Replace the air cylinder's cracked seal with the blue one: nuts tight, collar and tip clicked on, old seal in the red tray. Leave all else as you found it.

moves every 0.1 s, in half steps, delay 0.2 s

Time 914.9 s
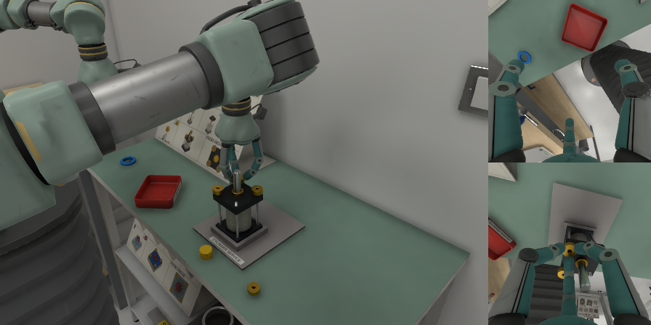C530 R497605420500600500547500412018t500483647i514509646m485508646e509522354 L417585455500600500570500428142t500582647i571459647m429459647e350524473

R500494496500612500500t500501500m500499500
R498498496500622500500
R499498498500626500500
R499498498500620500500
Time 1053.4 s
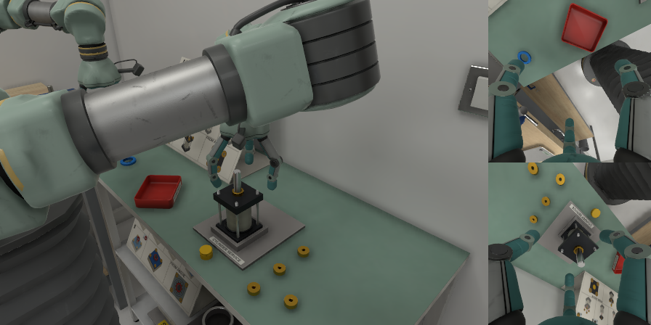C530 R500592402500600500422500563102t500441647i551530647m448529646e518518335 L418585455500600500570500429142t500582647i571459647m429459647e350524473

R481498537502518499500
R485498524502512499500
R491498514502508499500
R496498505
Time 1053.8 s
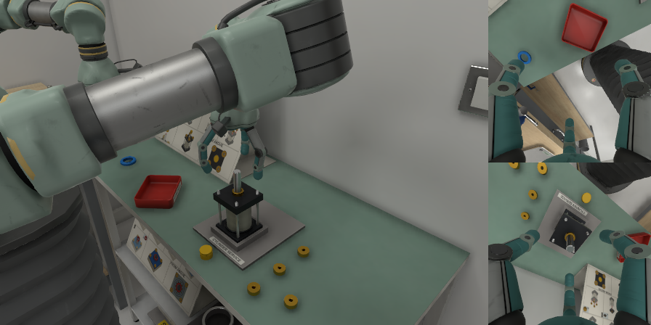C530 R496591410500600500431500572102t500441647i551530647m448529646e515519342 L418585455500600500570500428142t500582647i571459647m429459647e350524473

R498498501500502500500
hold
hold
hold
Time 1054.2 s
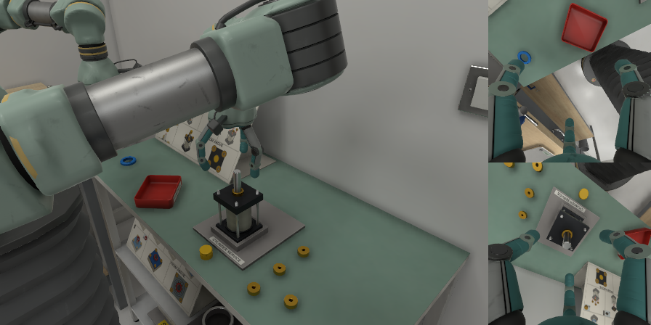C530 R496591411500600500433500574102t500441647i551530647m448529646e515519344 L418585455500600500570500428142t500582647i571459647m429459647e350524473

R499506498
R499518498
R499540498
R499556498
R499568498
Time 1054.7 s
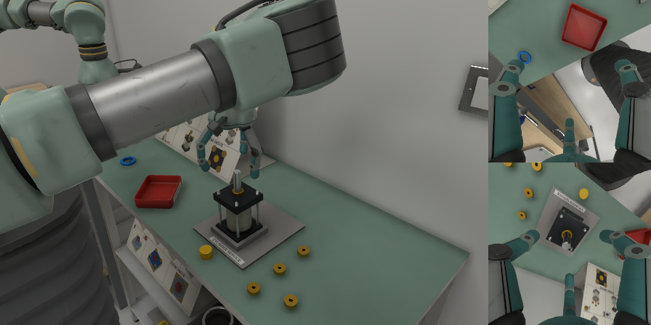C530 R496593411500600500433500574102t500441647i551530647m448529646e515521344 L418585455500600500570500428142t500582647i571459647m429459647e350524473

R499568498
R498560496
R500546496
R500530496
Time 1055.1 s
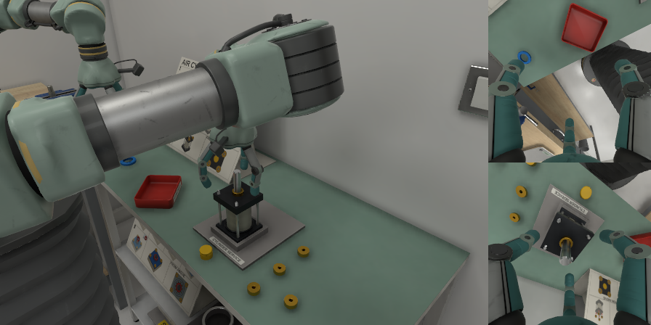C530 R496605411500600500432500574102t500441647i551530647m448529646e515529346 L418585455500600500570500429142t500582647i571459647m429459647e350524473

R500520496
R499510498
R499504498
hold
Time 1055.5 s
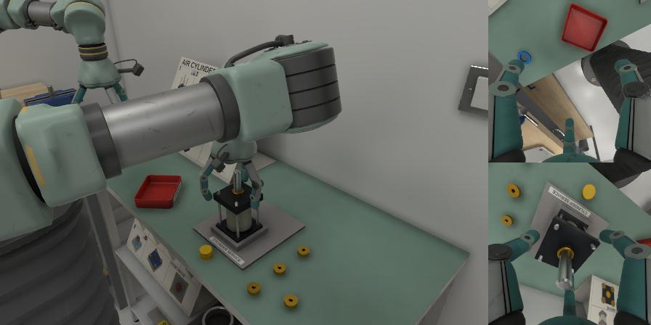C530 R496611411500600500432500574102t500441647i551530647m448529646e516532346 L418585455500600500570500428142t500582647i571459647m429459647e350524473

hold
Rt500507500i496498500m504498500
Rt500508500m505498500
Rt500506500i496498500m505497500
Rt500497500i496497500m505497500
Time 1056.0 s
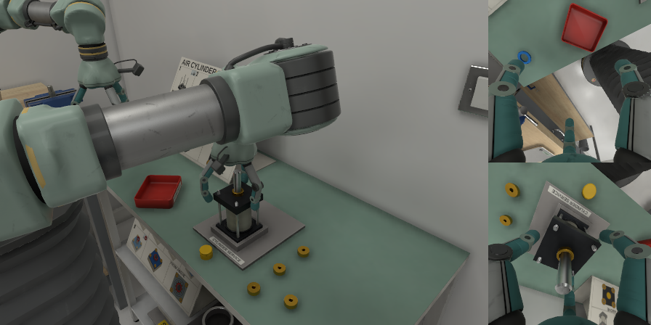C530 R496612411500600500432500574098t500444647i550529647m450529646e516532346 L418585455500600500570500428142t500582647i571459647m429459647e350524473

Rt500496500i496497500m505497500
Ri496497500m505497500
Rt500503500i495497500m505497500
Rt500513499i485492498m515492498
Rt500520498i475486495m525486495
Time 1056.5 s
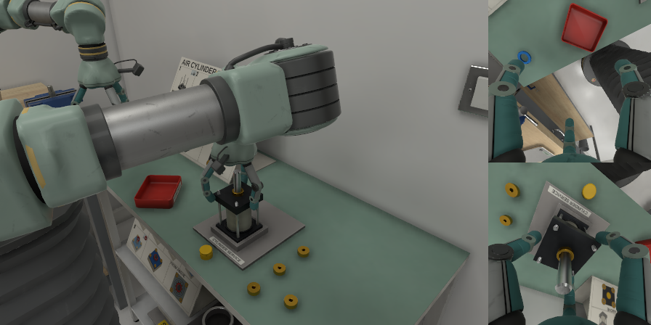C530 R496612411500600500432500574092t500443647i546526647m455525646e516532346 L418585455500600500570500428142t500582647i571459647m429459647e350524473

Rt500520498i472485494m527485494
Ri473486494m527486494
Ri473488494m527488494
R499494498m527489494
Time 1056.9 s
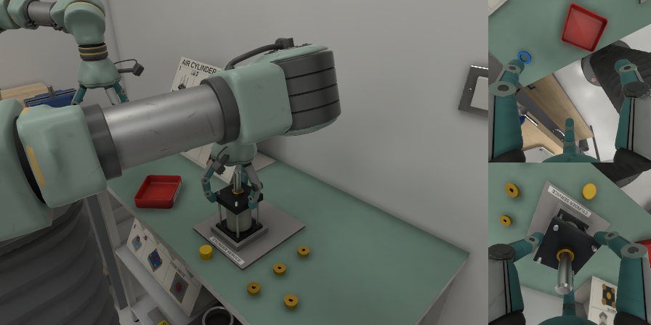C530 R496612411500600500432500574083t500450647i545523646m456522646e516532346 L418585455500600500570500428142t500582647i571459647m429459647e350524473

R499490498t500516498i472489494m528489494
R499486498
R499476498
R498468496
R498458496i472490494m528490494
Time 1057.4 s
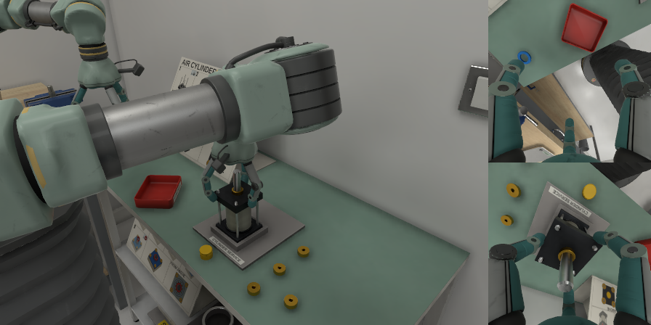C530 R496610411500600500432500574083t500451647i544523646m457522646e516531346 L418585455500600500570500428142t500582647i571459647m429459647e350524473

R499452498
R499446498
R499446498i471490494m529490494
R499446498
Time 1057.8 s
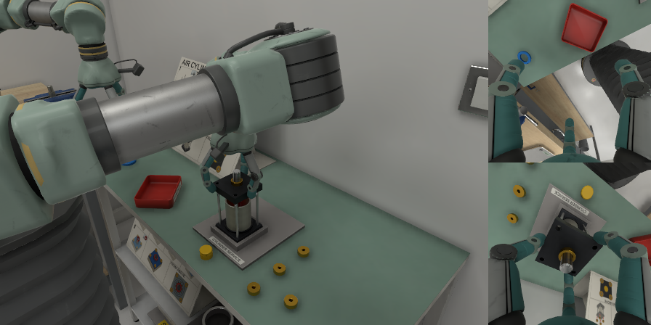C530 R496603411500600500432500574083t500451647i544523646m457523646e515527345 L418585455500600500570500428142t500582647i571459647m429459647e350524473

R498446496
R498444496t500514498m530491493
R503446492
R512448476
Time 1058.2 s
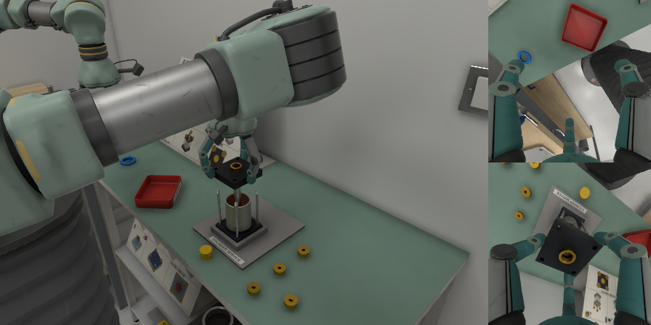C530 R496594411500600500433500574083t500452647i544524646m456523647e515521344 L418585455500600500570500429142t500582647i571459647m429459647e350524473

R522454457
R532468440i470491494
R538482430
R544498420
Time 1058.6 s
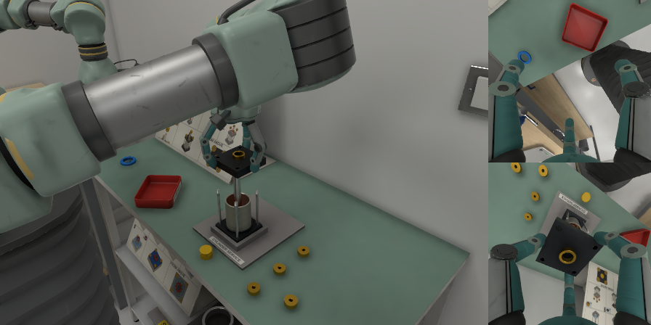C530 R499586405500600500432500574083t500452647i544524647m457524647e517516337 L417585455500600500570500428142t500582647i571459647m429459647e350524473

R550510415
R551524412e520512417
R551536412t500512498m530491493e518520418
R548550414e516528422
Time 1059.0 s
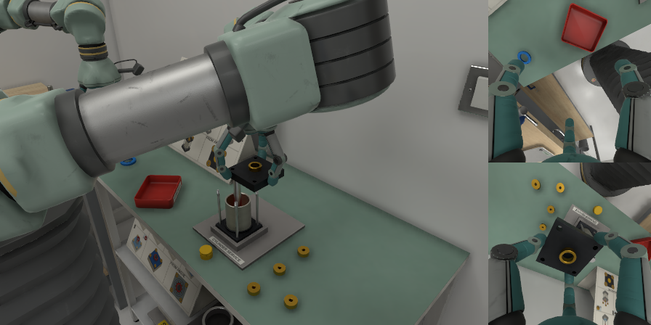C530 R508588391500600500432500574083t500452647i544525647m457524647e521517322 L418585455500600500570500428142t500582647i571459647m429459647e350524473

R546558415e513536426
R548566414e509540427
R549570413i470491493m530492493
R549572413
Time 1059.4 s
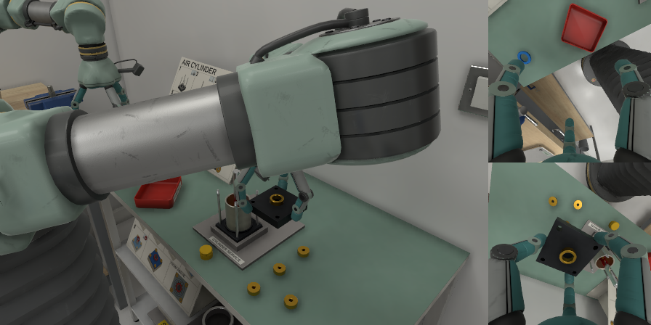C530 R517599376500600500432500574083t500452647i545525647m457524647e524523308 L418585455500600500570500428142t500582647i571459647m429459647e350524473

R549572413
R545566418t500511498i470492494
R541558427
R534548439
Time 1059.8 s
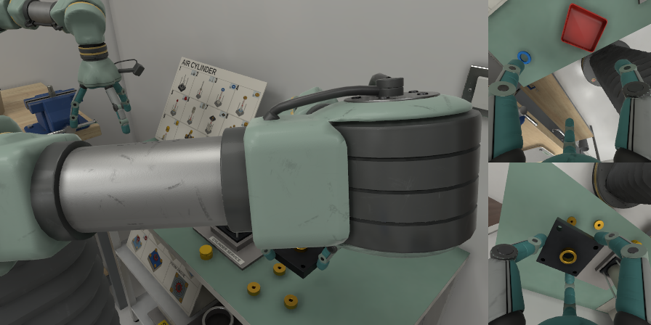C530 R526612361500600500432500574083t500453647i545525647m457525647e524530294 L418585455500600500570500428142t500582647i571459647m429459647e350524473

R528540449
R522534457
R520532460t500509499i469492494
R519532463
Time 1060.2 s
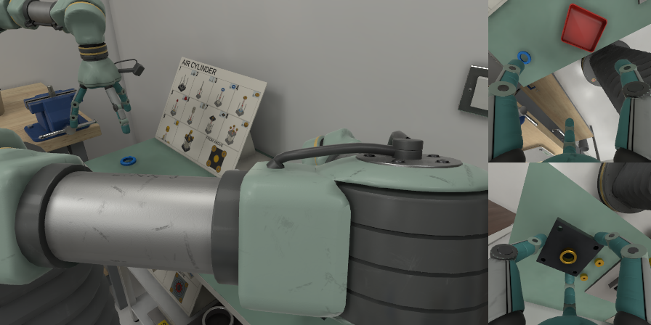C530 R532621352500600500432500574083t500453646i545525647m457525647e523535287 L418585455500600500570500428142t500582647i571459647m429459647e350524473

R520534465m530492494
R517536468
R513540473e500518500
R507540483i469492493m531492493e502514508
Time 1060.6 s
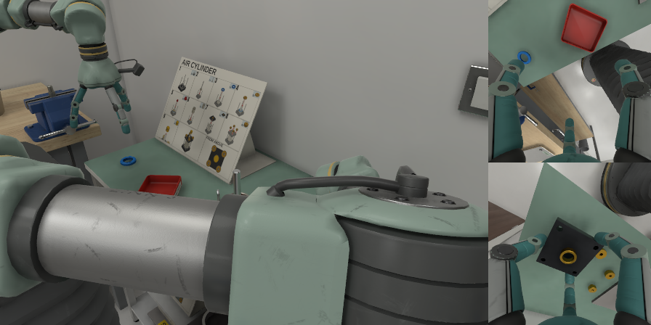C530 R536628345500600500432500574083t500453647i544526647m457525647e522538283 L418585455500600500570500428142t500582647i571459647m429459647e350524473

R503536492
R499528498t500508499
R497520499i469493494m531493493
R497508499
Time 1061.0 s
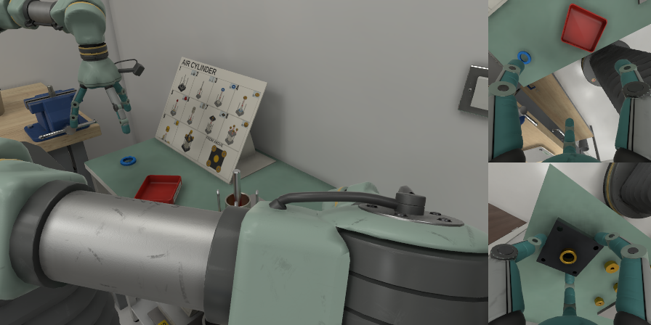C530 R538635343500600500432500574083t500453647i544526647m457525647e522541284 L418585455500600500570500428142t500582647i571459647m429459647e350524473

hold
hold
R497498499t500504499i485495498m515495498
Rt500499500i500500501m501500500
R497496499t500498500i501501500m499501500
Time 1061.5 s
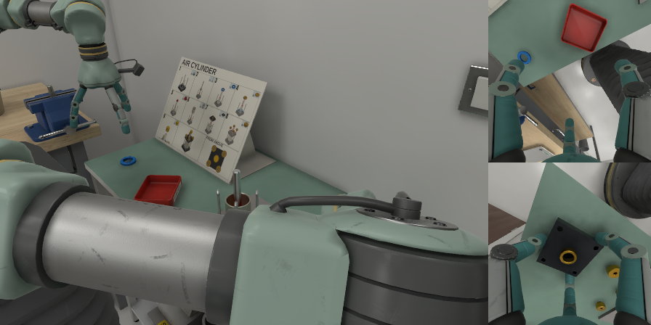C530 R538637343500600500432500574086t500452646i546526647m455526647e522542284 L418585455500600500570500428142t500582647i571459647m429459647e350524473

R497492499t500497500i502502500m498502500
R497484499t500497500i502502500m498502500
R496474500t500491500i506504500m494504500
R494456505t500491500i507504500m493504500
R490442512i503502500m496502500
R483438527
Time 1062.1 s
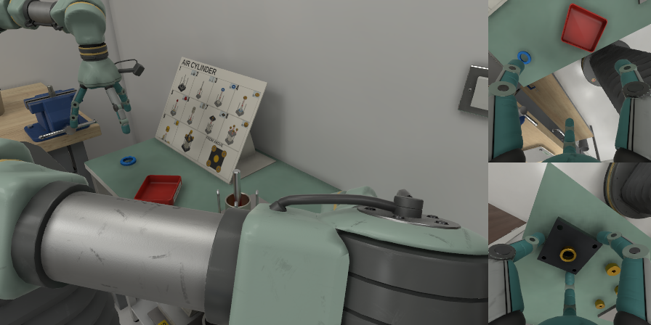C530 R537634343500600500432500574097t500445647i550529647m451529647e522540283 L418585455500600500570500429142t500582647i571459647m429459647e350524473

R474442541
R466450552
R464456557
R459458564
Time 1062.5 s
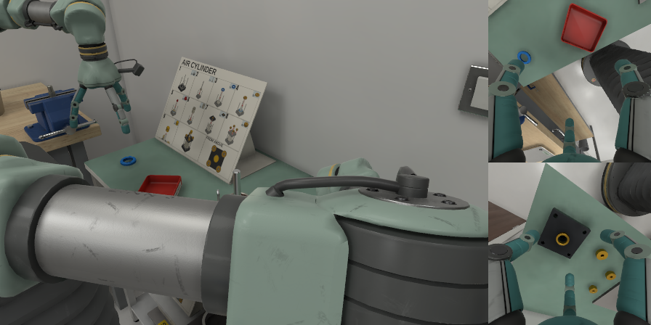C530 R534624349500600500432500574103t500441646i552530647m448530647e523536285 L418585455500600500570500428142t500582647i571459647m429459647e350524473

R453456574e510474567
R445452585
R443448593
R440446597
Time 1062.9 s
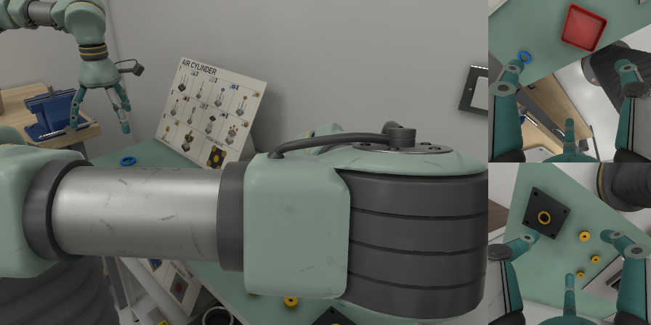C530 R527617361500600500432500574103t500441646i552530647m448530647e524532296 L418585455500600500570500429142t500582647i571459647m429459647e350524473

R439446600
R438446598
R438446598
R440446597
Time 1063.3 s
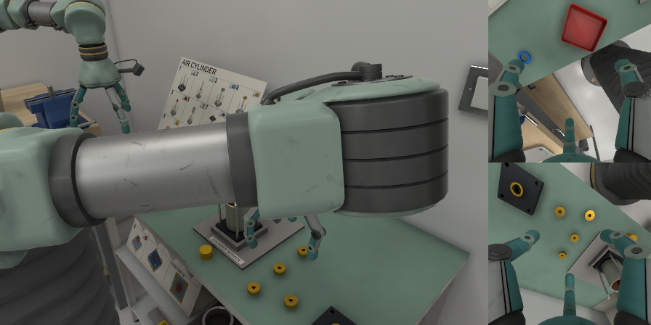C530 R516608378500600500433500574103t500441646i552530647m448530647e524527313 L418585455500600500570500428142t500582647i571459647m429459647e350524473

R441446594
R444450588
R450456578e472474585
R459464564
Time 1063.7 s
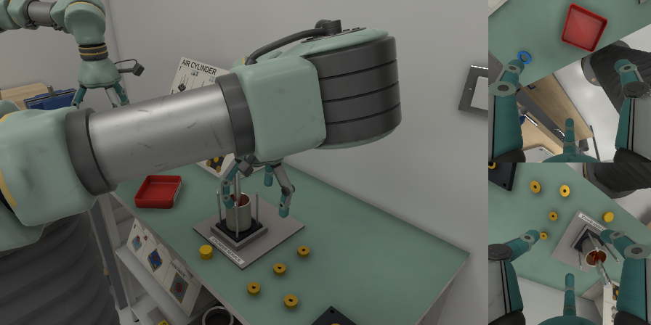C530 R506598395500600500432500574103t500441646i552530647m448530647e520523330 L418585455500600500570500428142t500582647i571459647m429459647e350524473

R468470551
R476480533
R485486519
R493490508
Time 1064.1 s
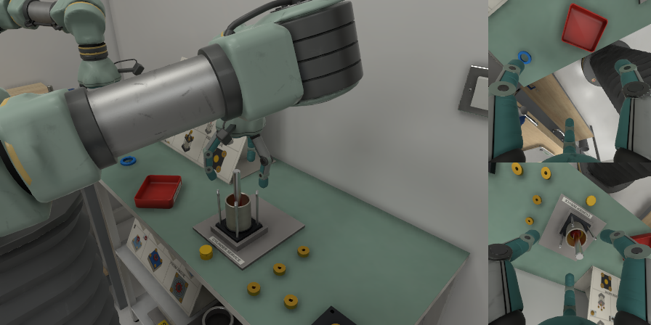C530 R498593407500600500432500574103t500441646i552530647m448530647e516519340 L418585455500600500570500428142t500582647i571459647m429459647e350524473

hold
hold
hold
R499508498t500507500i497498500m503498500
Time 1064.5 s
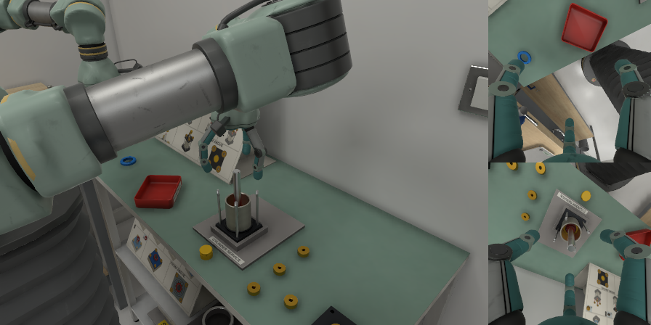C530 R497591409500600500432500574103t500441646i552530647m448530647e515519342 L418585455500600500570500428142t500582647i571459647m429459647e350524473

R499524498t500515500i491494500m510494500
R499548498500502500500t500513500i491494500m510494500
R501568497t500507500i490494500m510494500
R501580497t500502500i492495500m504498500
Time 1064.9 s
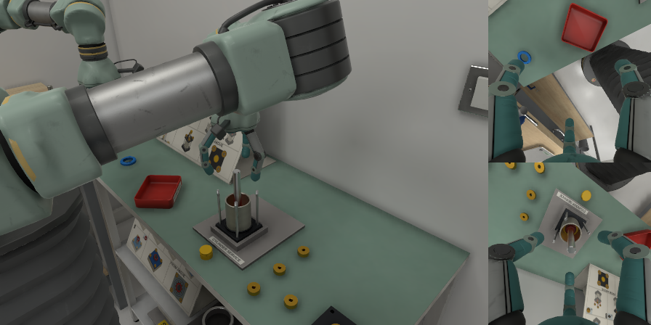C530 R497595409500600500433500574084t500453647i545526647m456526647e516521342 L418585455500600500570500428142t500582647i571459647m429459647e350524473

R501582497t500503500i496498500m504497500
R498572496t500501500m502499500
R498558496t500506499i493496498m509495498
R498538496t500502500i498499500m502499500
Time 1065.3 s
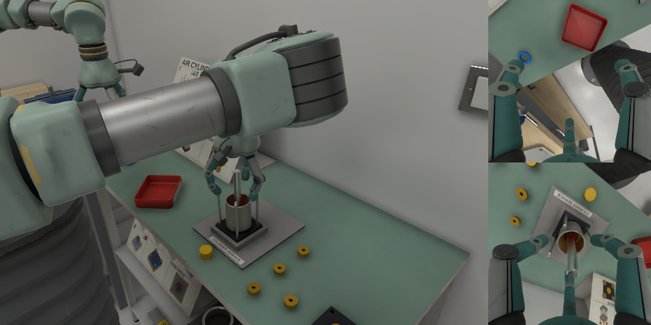C530 R497610409500600500433500574073t500456647i539522647m461522647e516531344 L418585455500600500570500429142t500582647i571459647m429459647e350524473

R499524498t500508499i490494498m509495498
R499512498t500499501i502501501m498501501
hold
hold
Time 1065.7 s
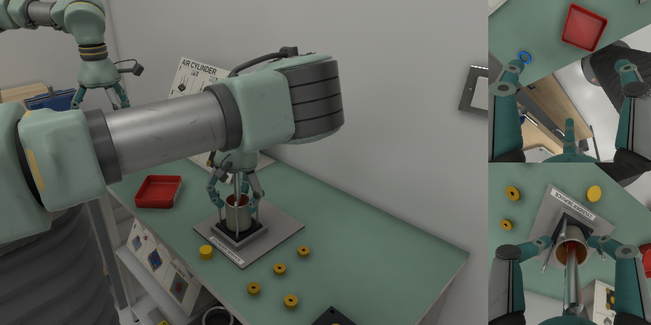C530 R497615409500600500433500574060t500462646i533519646m467519646e516534345 L418585455500600500570500428142t500582647i571459647m429459647e350524473

Rt500498500
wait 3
Rt500505500i495497500m505497500
hold
Rt500505500i495497500
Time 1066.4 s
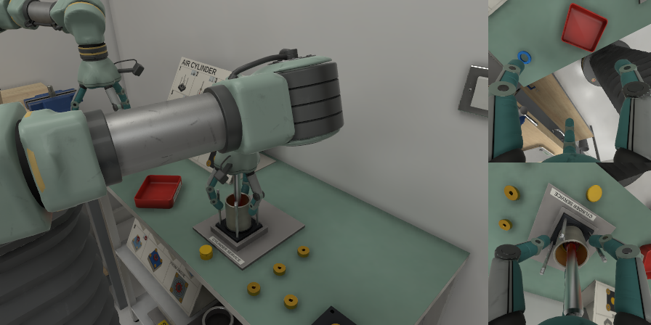C530 R497616409500600500433500574067t500458647i536521647m464521647e516535345 L418585455500600500570500428142t500582647i571459647m429459647e350524473

Rt500506500i495497500m505497500
Rt500506500i495497500m505497500
Rt500506500i499500500m501500500
Rt500506499i500500499
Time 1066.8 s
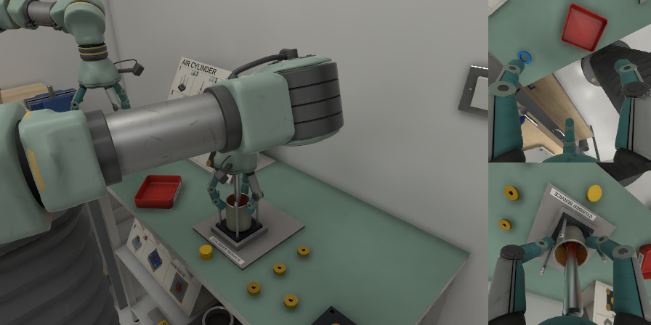C530 R497616409500600500433500574055t500466647i532518647m469518647e516535345 L418585455500600500570500428142t500582647i571459647m429459647e350524473

Rt500503499i494497498m506497498
Rt500505498i489494497m511493497
Rt500508497i484491495m515491495
R501492497
R500482496i486493496m514493496
R500464496
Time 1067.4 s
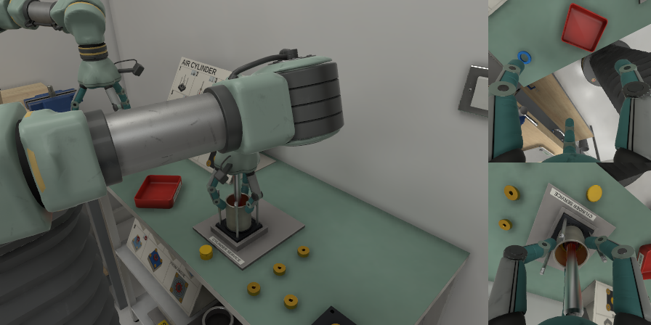C530 R497616409500600500433500574052t500468646i531517647m469517647e516535345 L418585455500600500570500428142t500582647i571459647m429459647e350524473

R498446496
R499434498
R499428498
R501428497
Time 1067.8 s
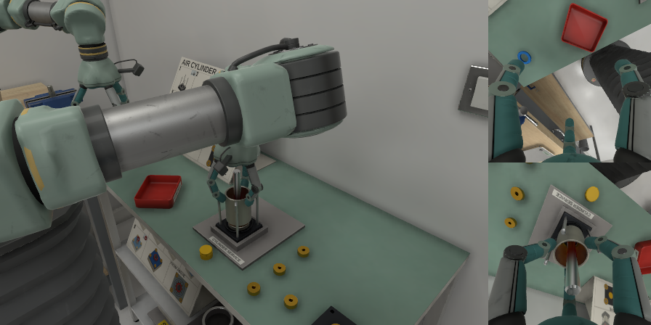C530 R497608409500600500433500574052t500468646i531517647m469517647e517530344 L418585455500600500570500428142t500582647i571459647m429459647e350524473

R498428496
R498428496
R499426498
R499428498
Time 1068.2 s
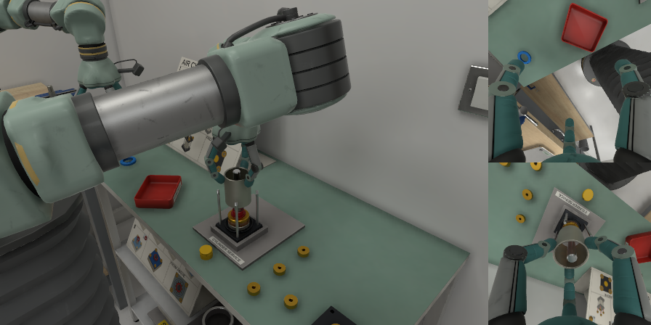C530 R497596409500600500433500574052t500468646i531517647m469517647e516522342 L418585455500600500570500428142t500582647i571459647m429459647e350524473

R499428498
R500428496
R503428494
R516442483
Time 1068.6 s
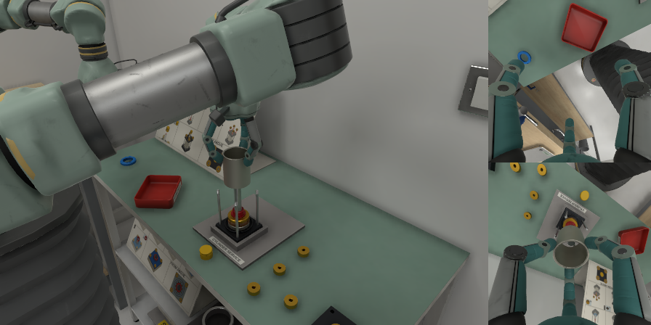C530 R497583409500600500433500574052t500468646i531517647m469517647e515514341 L418585455500600500570500428142t500582647i571459647m429459647e350524473

R533470469i486494496m514495496
R549498456
R555520451
R560532446
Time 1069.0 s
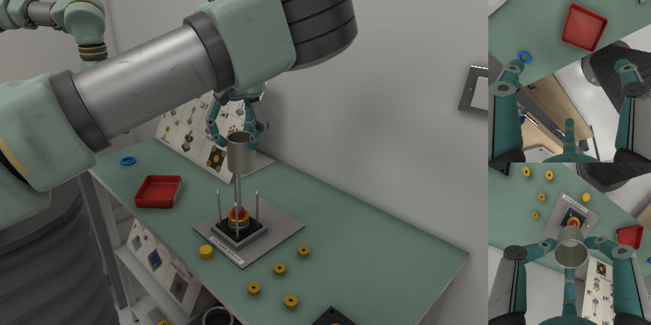C530 R502577405500600500433500574052t500468646i531517647m470518647e516511336 L417585455500600500570500428142t500582647i571459647m429459647e350524473

R568544440e521524446
R574550434
R580554429
R584556427
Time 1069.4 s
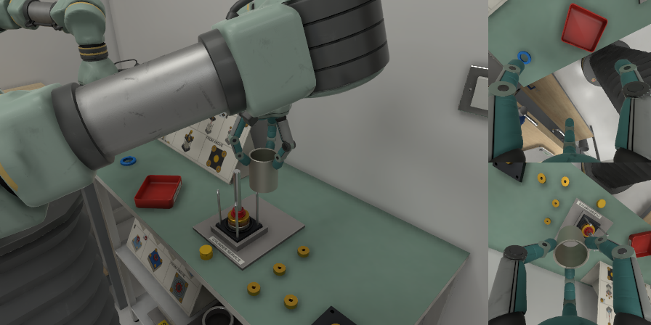C530 R514584396500600500433500574052t500468646i531517647m470518647e520515325 L418585455500600500570500428142t500582647i571459647m429459647e350524473

R585560426
R585560426
R584558427
R578554430
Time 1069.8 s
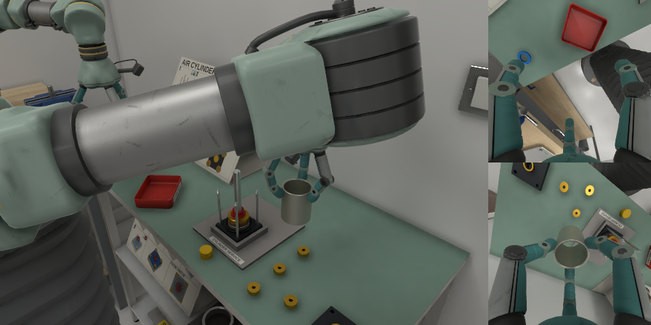C530 R530595383500600500433500574052t500468646i531517647m470518647e523522314 L418585455500600500570500428142t500582647i571459647m429459647e350524473

R572550435i485495496m514494496
R563544444
R553536454
R543528462
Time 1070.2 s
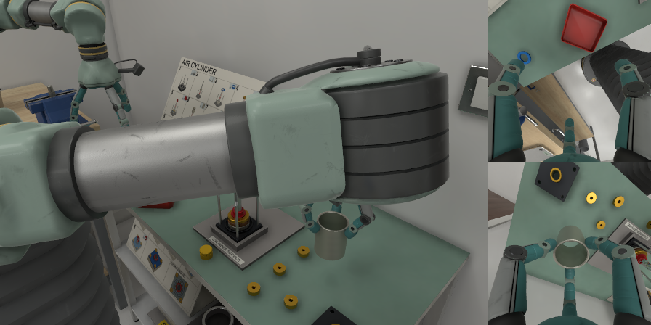C530 R543605372500600500433500574052t500469646i531518647m470518647e524528306 L418585455500600500570500429142t500582647i571459647m429459647e350524473

R538526464
R534526466
R533528469
R531530473
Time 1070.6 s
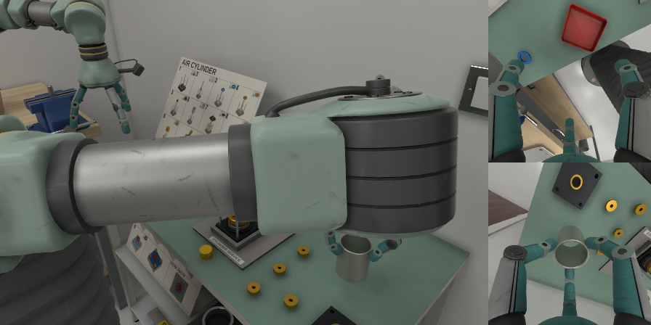C530 R551611365500600500433500574052t500469646i531518647m470518647e525531302 L418585455500600500570500428142t500582647i571459647m429459647e350524473

R527534474
R519538481
R510538488
R502534495
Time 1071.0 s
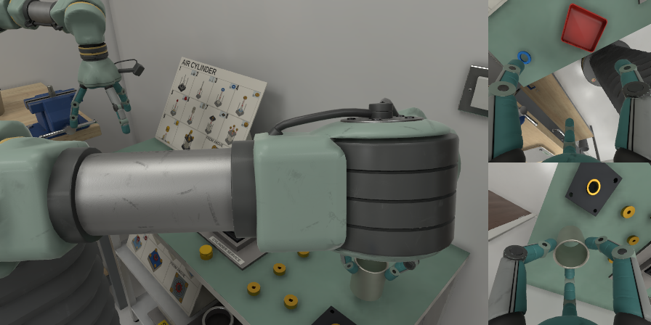C530 R557617361500600500433500574052t500469646i531518647m470518647e525535302 L418585455500600500570500428142t500582647i571459647m429459647e350524473

R499526498
R497516499
hold
hold
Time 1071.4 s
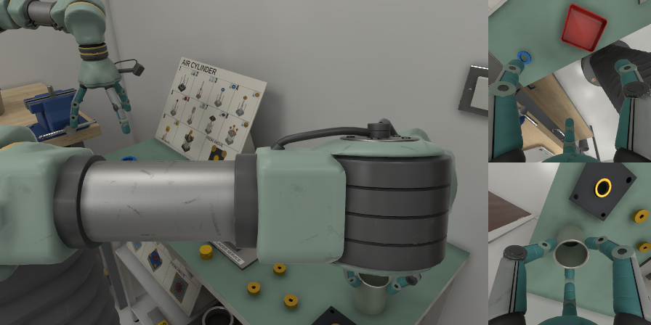C530 R557623360500600500433500574052t500469646i531518647m470518647e525539302 L418585455500600500570500428142t500582647i571459647m429459647e350524473

hold
L497498506500502500500t500492500i493504500m507504500
L494498514500506500500t500488500i489506500m511506500
L491498530499514498500t500489500i490506500m510506500
L486498543499520498500t500491500i491505500m509505500
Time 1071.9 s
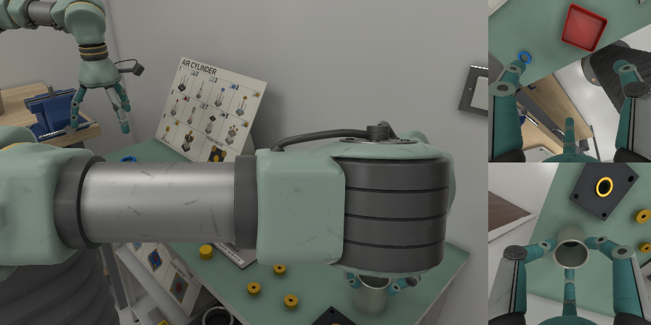C530 R558623360500600500433500574052t500469646i531518647m470518647e525539302 L418585456500600500569500428133t500575647i564463647m436463647e349524473

L484498556500526500500t500494500i490506500m510506500
L484498560502528499500t500495500i490506500m510506500
L483498563502530499500t500495500i491506500m509505500
L482498566502530499500t500493500i490506500m510506500
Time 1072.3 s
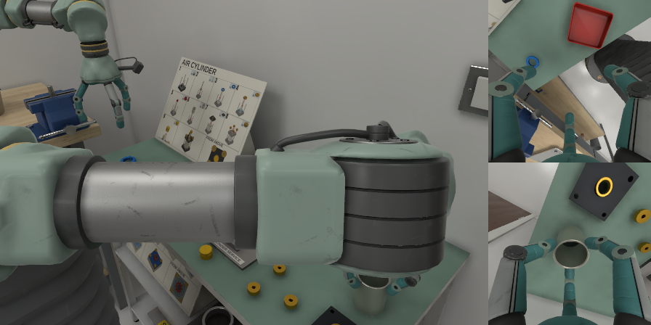C530 R557623361500600500433500574052t500469646i531518647m470518647e525539302 L415585465500600500558500418108t500565647i552470647m448470647e345523473

L481496571500532500500t500492500i490506500m510506500
L480496574500534500500t500492500i490505500m510506500
L480500574500536500500t500492500i490506500m510506500
L481504571502538499500t500491500i496502500m504502500
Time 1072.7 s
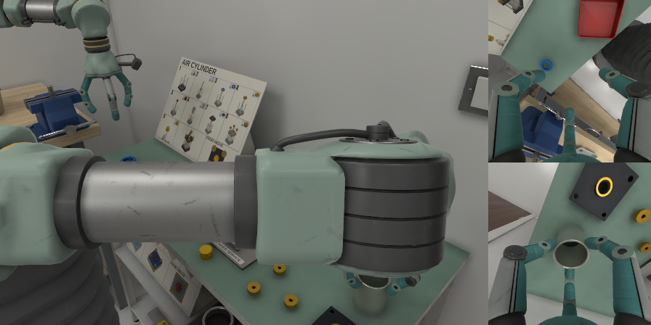C530 R557623361500600500433500574052t500469646i531518647m470518647e525539302 L412585477500600499541499409084t500556647i541477647m459476647e341523472

L483516563502538499500t500492500i495503500m505502500
Rm515495496 L486528555503538501500t500489500
L487546540501536502500t500496499i491505498m508505498
L491556530500536500500t500482496i475514491m525515491
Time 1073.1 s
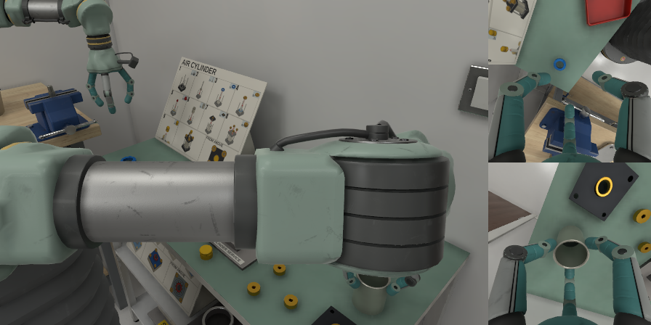C530 R557623361500600500433500574052t500469646i531518647m470518647e525539302 L409587489500600499519499402068t500545647i535480647m465480647e340524472

L492568520500536500500t500496499i497502499m503502499
L495572516502536499500t500500501i508495502m493496502
L496576513502536499500i514492504m486492504
L496574513502536499500
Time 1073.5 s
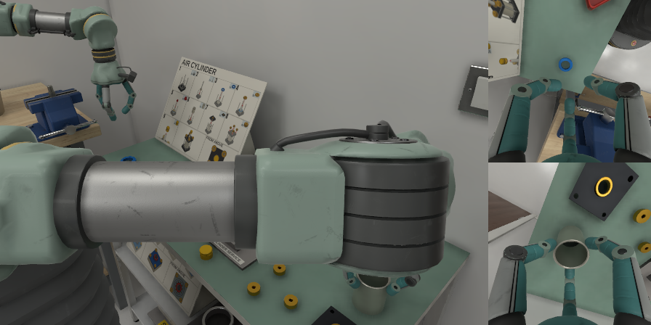C530 R557623361500600500433500574052t500469646i531518647m470518647e525539302 L408599494500600499496499400048t500537646i526485645m474485645e341529473

L495570512500534500500
L496562509500530500500
L497552506500524500500
L497540506502520499500
